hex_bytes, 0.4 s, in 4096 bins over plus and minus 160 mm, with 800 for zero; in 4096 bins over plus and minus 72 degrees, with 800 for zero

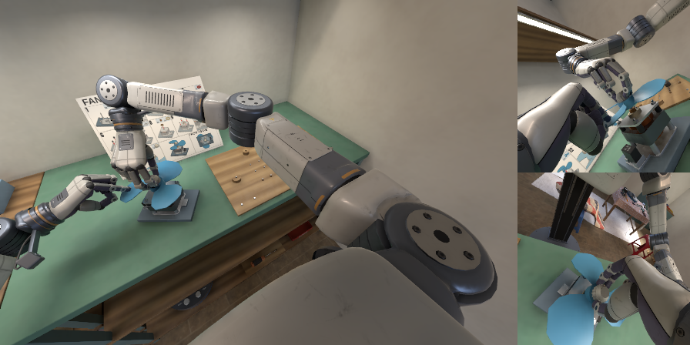R -300 371 325, 1 100 0, 14 0 -99, 27, tips 15 24 124, 24 64 125, 6 67 125, -10 41 66, -21 39 60. L -379 392 302, 56 57 60, -39 82 -42, 0, tips 21 -44 81, 17 -49 125, 6 -44 75, -10 -40 66, -22 -39 60. Base. Camera 514, 0 73 69, 100 0 0

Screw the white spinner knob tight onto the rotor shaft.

7FC802807805809D58EF082D9957587E57417AF7F87397A48018007CB80D7FC7D3800800800800800800FFF80080080080C8127F7800800800800800800800800800800800800
